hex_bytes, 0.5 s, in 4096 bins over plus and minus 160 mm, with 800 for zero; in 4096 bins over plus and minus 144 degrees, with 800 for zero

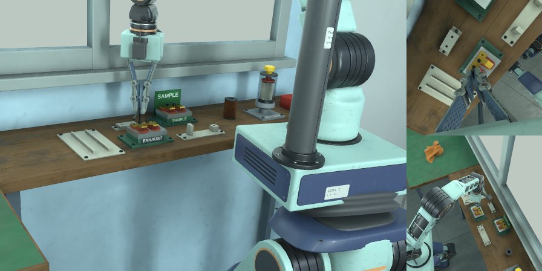R -129 360 1164, 0 100 2, 100 0 -6, 4. Camera 454, 3 35 94, 100 -8 0

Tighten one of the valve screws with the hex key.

82082F8078087FF4D3FFF
